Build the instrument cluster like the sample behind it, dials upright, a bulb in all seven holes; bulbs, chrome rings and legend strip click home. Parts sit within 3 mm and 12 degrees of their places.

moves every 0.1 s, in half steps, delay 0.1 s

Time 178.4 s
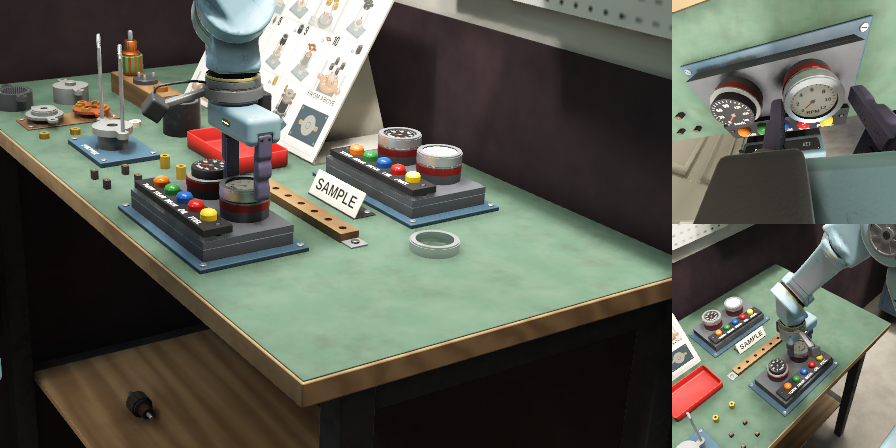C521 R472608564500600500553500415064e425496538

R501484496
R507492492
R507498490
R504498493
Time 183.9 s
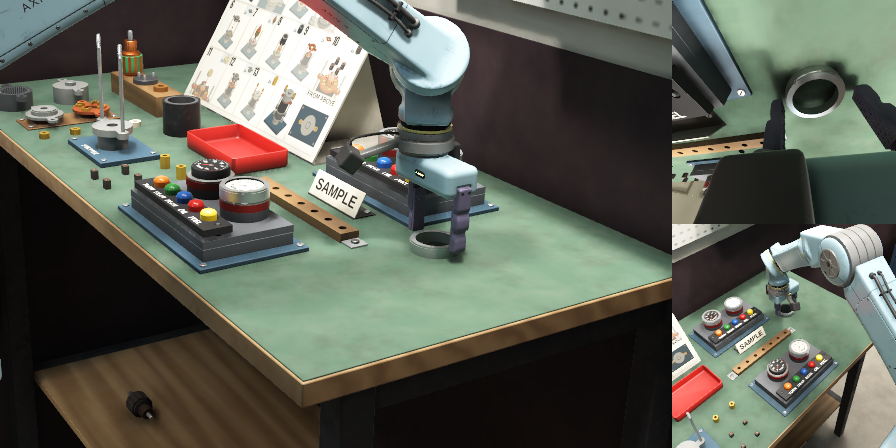C521 R527620560500600500553500415068e460529539

R501504496501500498460
R503502497500502500460
R501500498500502500460
R500500500500500500490
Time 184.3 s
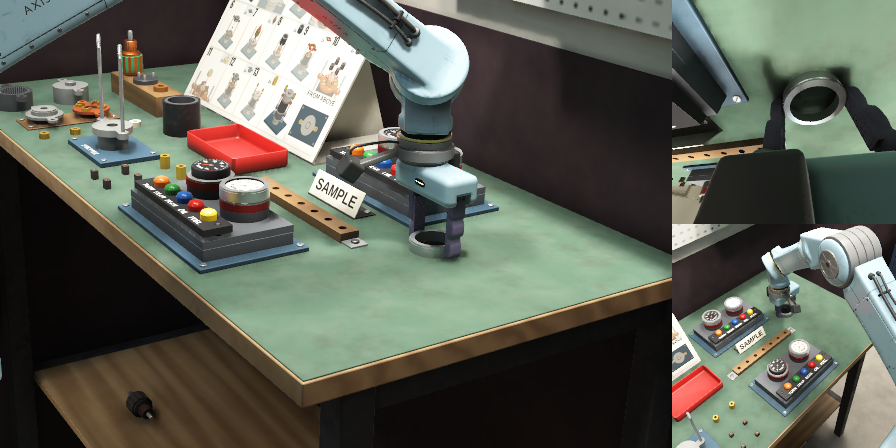C521 R528623559500600500553500415058e461530539

R500500500500500500490
R500500500500500500490
hold
hold
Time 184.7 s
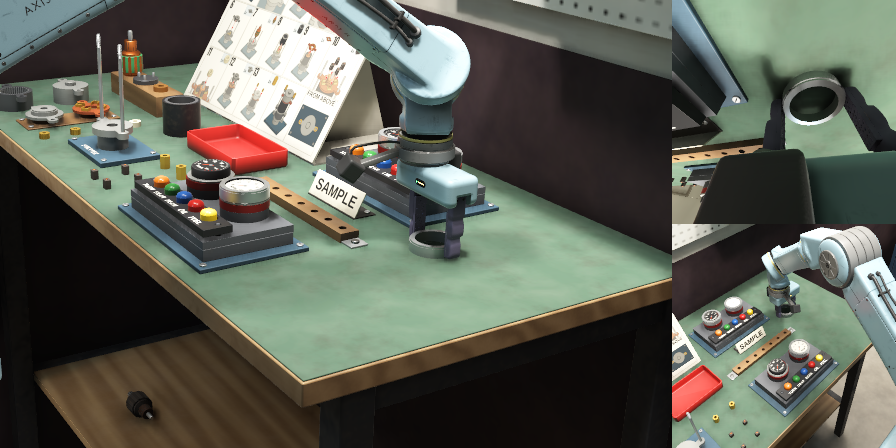C521 R528623559500600500552500415057e461530539

hold
R500488500
R497476501
R484466505
R463462511
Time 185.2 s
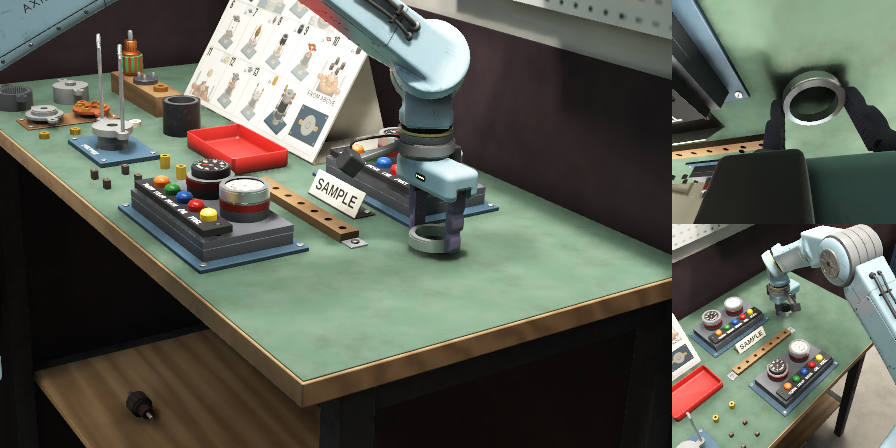C521 R527620559500600501552500415057e460529538

R438456523
R418456529
R409462530
R406464532
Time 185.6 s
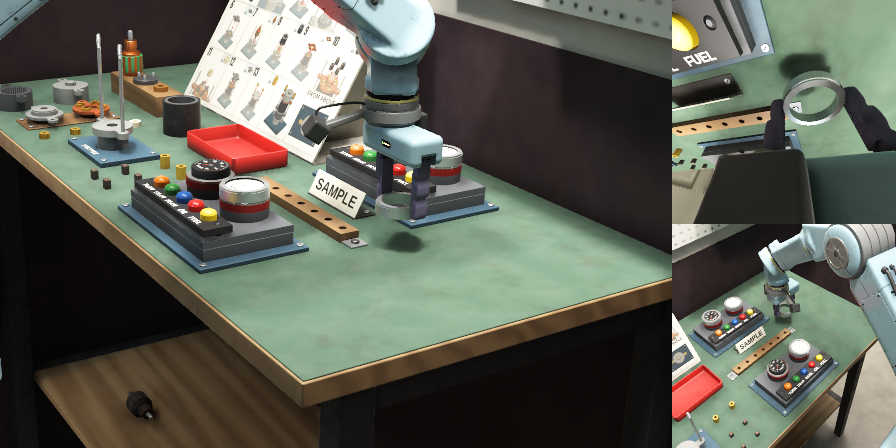C521 R518613563500600501552500415057e450517540

R404468533
R402472532
R404476533
R401478534
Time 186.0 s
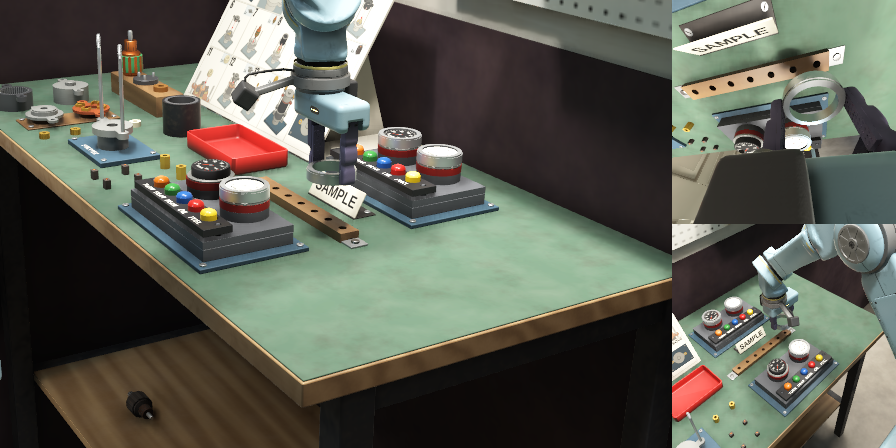C521 R494605570500600500552500415057e436505542

R401484534
R399488534
R406500532
R420510528
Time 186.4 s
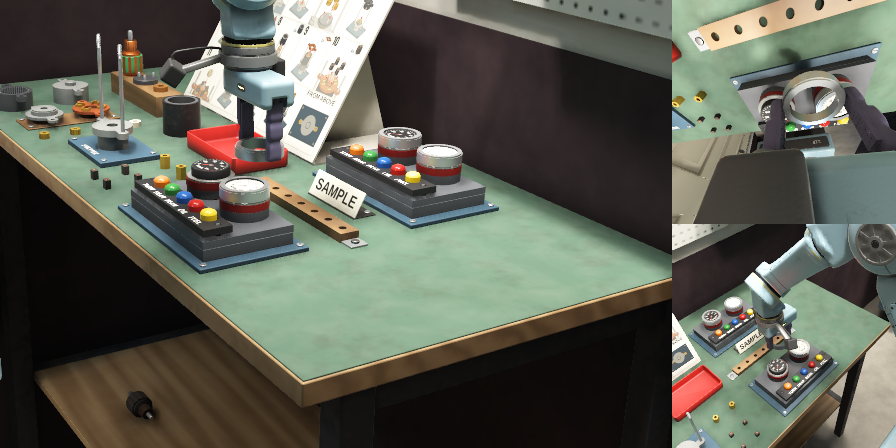C521 R475601577500600500552500415057e422496543

R445520521
R471522512
R491514501
R498504499
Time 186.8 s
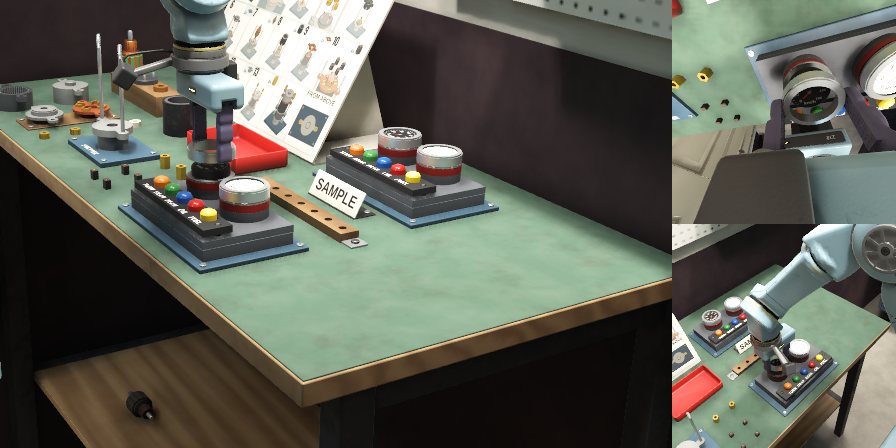C521 R460604582500600500552500415057e417495546

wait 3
R500500500
hold
hold
R501502498
R501504498
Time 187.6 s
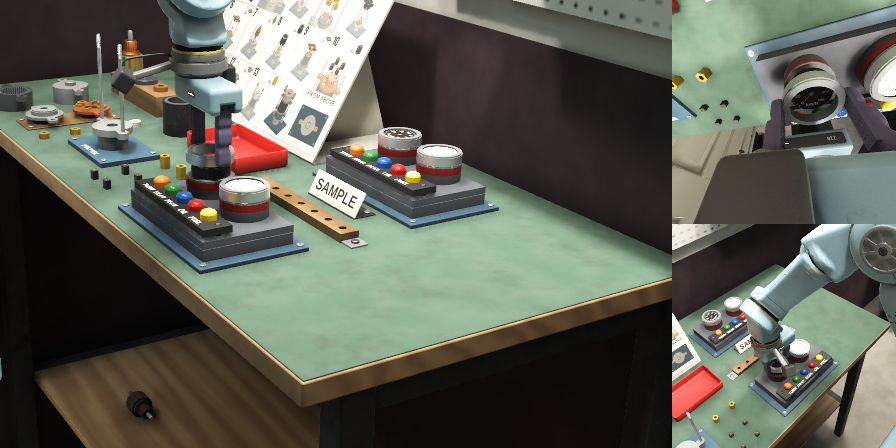C521 R460605582500600500552500415057e417495546

R501508498
R500512500
R500516500
R500516500
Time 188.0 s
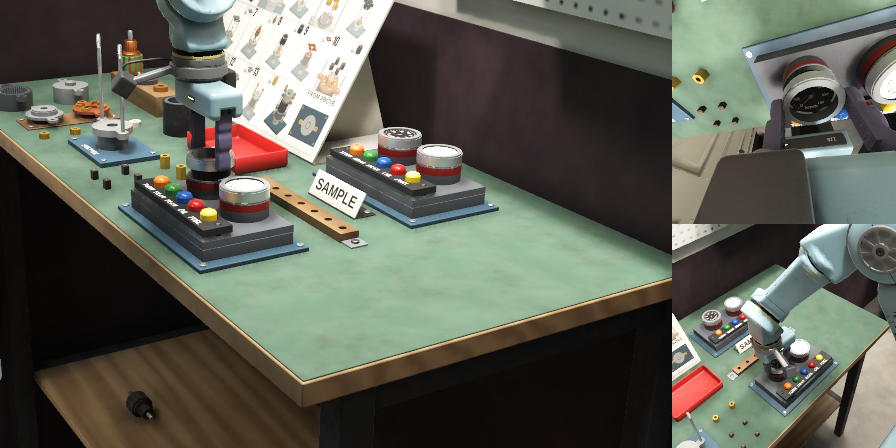C521 R460607582500600500552500415057e418496547

R500510500
hold
R500500500
hold
hold
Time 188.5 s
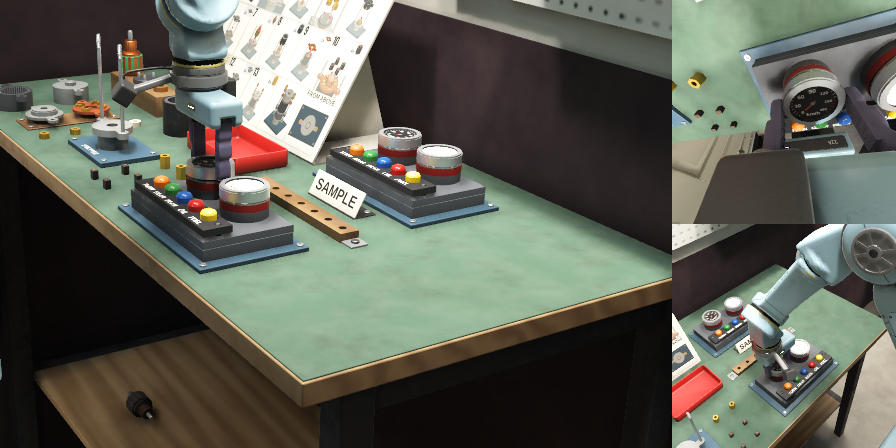C521 R460609582500600500552500415057e419497548

R500500500502500501510
R500500500502500501506
hold
hold
R500498500
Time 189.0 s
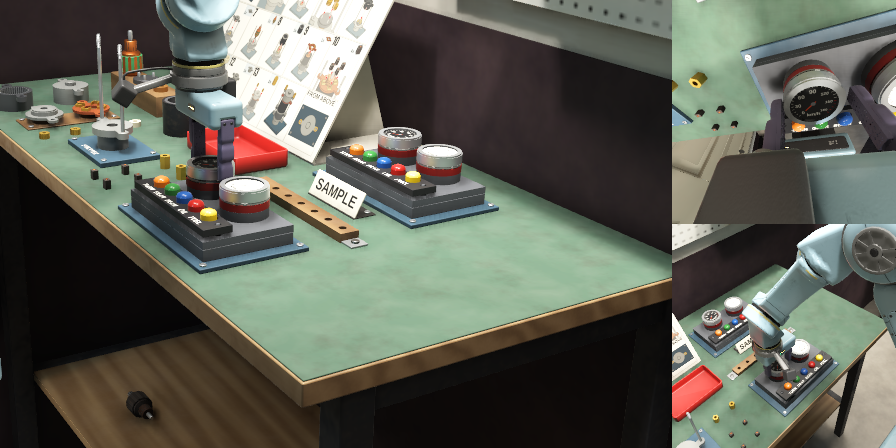C521 R460609582500600501552501415064e419497547

R499494502
R499488502
R499482502
R501482496
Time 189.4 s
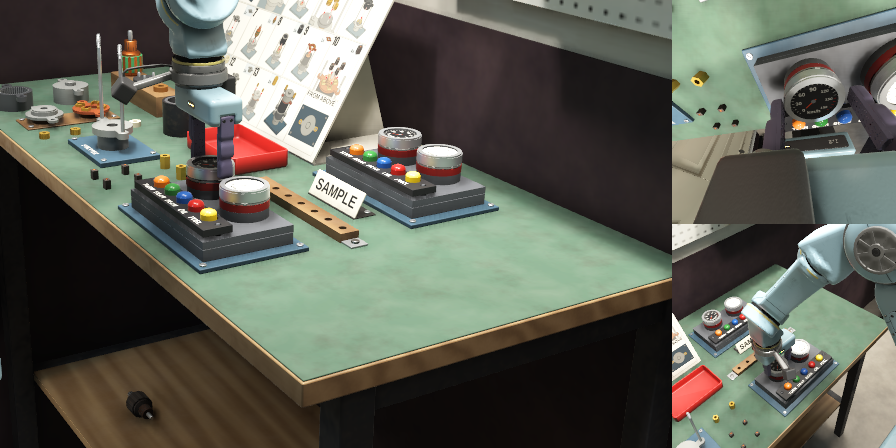C521 R460608582500600501552501415064e419496547

R505490489
R508498488
hold
hold
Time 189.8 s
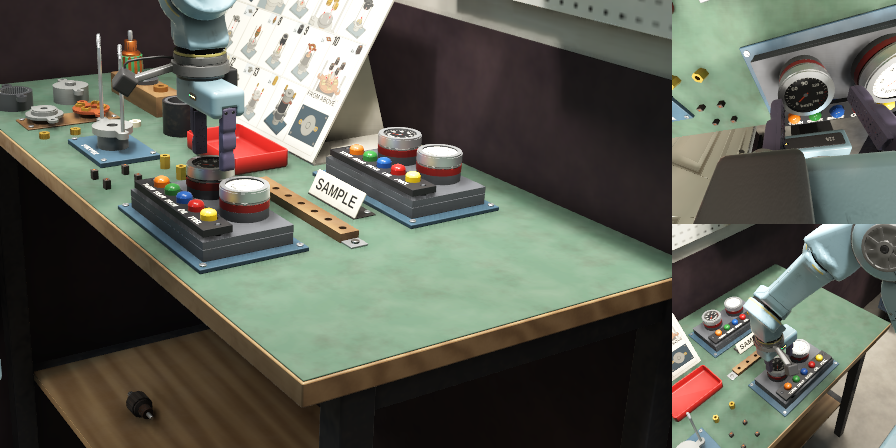C521 R461605581500600501552501415064e418495545

R500500500498500499481
hold
hold
R500500500
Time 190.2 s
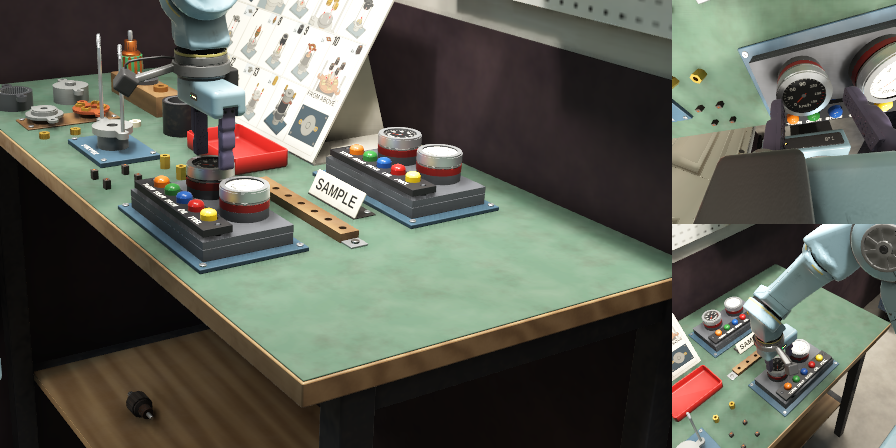C521 R461605580500600500552500415054e418495545

R500502500
R500514500
R498528499
R498532499
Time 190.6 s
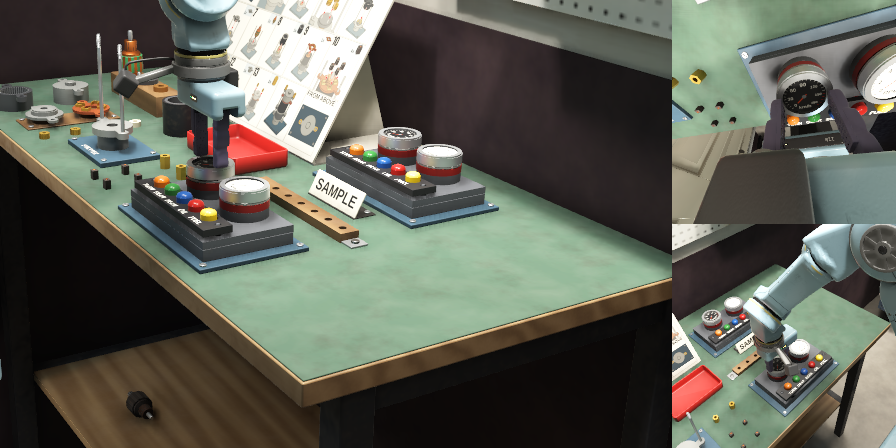C521 R461606580500600500552500415045e418495546

R498538499
R498540499
R498538499
R498528499
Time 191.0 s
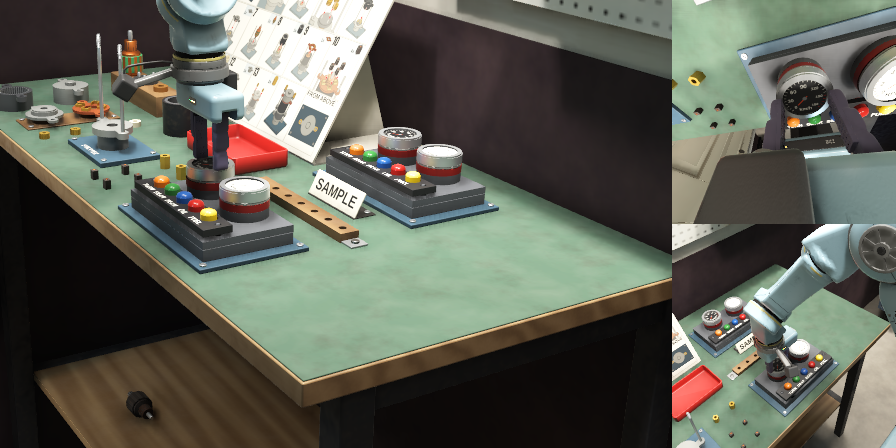C521 R461607580501600500552500415045e418495546

R498518499
R500506500
R500496500
R500494500
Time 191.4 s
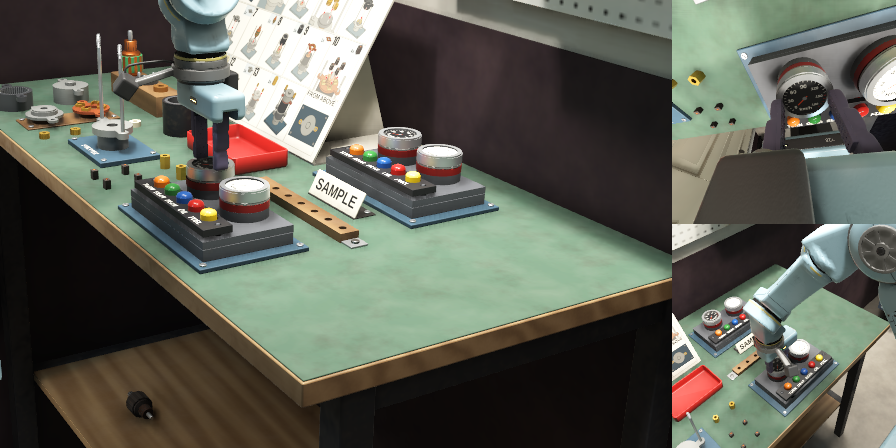C521 R461606580500600500552500415045e418496546

hold
hold
hold
R500490500
R498480499500500500528
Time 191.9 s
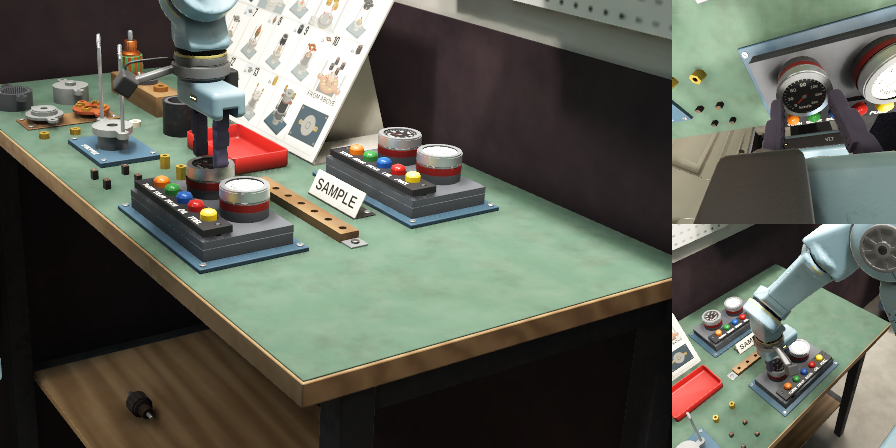C521 R461606580500600500552500415045e418495546

R489460495
R474444488
R447438475
R425446466
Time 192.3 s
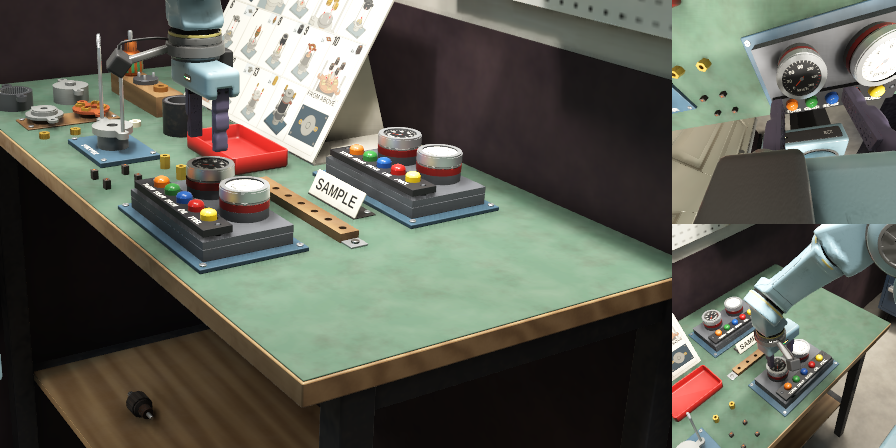C521 R458598579500600500552500415065e412491541

R416458461
R420470462
R438482470
R462492482
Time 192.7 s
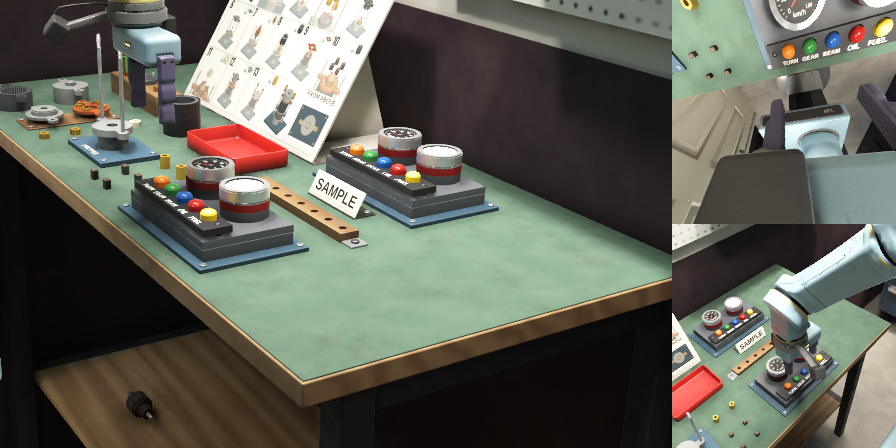C521 R441588571500600500552500415072e396484530

R481498492
hold
hold
hold
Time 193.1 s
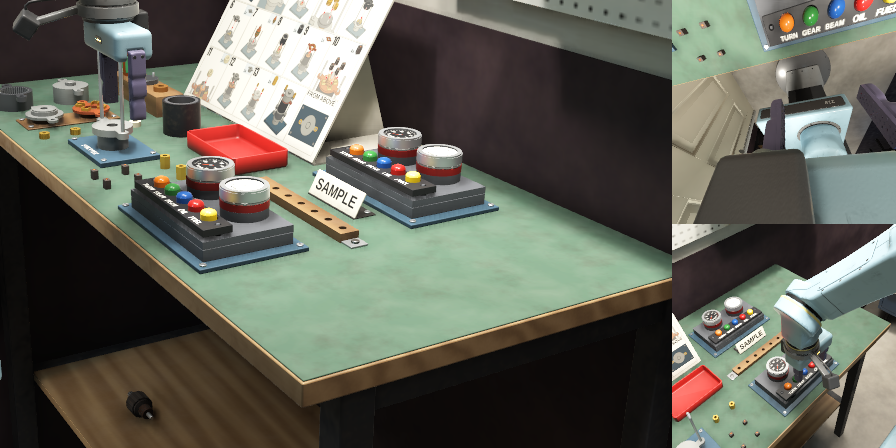C521 R436587569500600500552500415072e392483526

hold
hold
hold
hold
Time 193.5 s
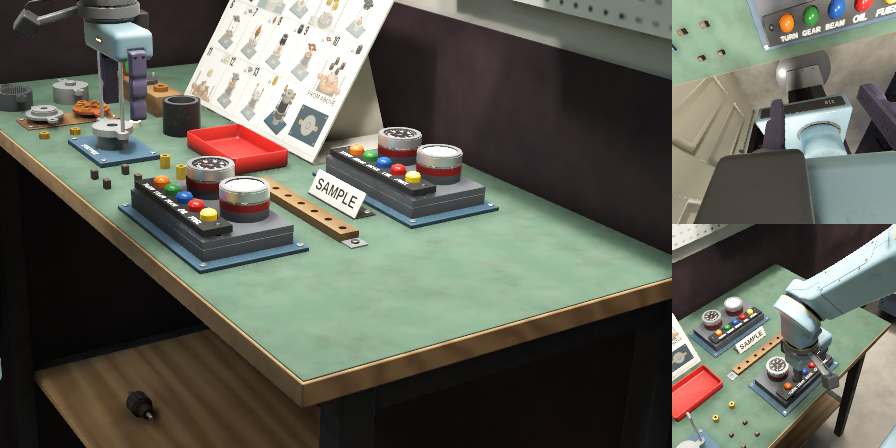C521 R436587569500600500552500415072e392483526

hold
hold
hold
hold
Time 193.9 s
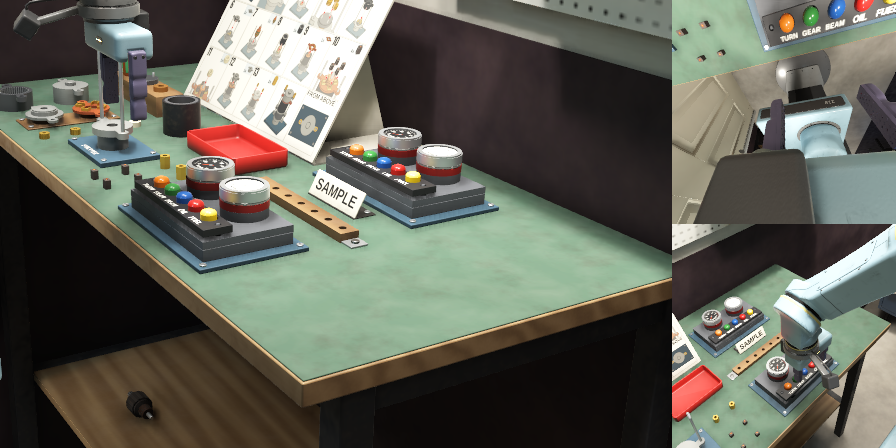C521 R436587569500600500552500415072e392483526

done
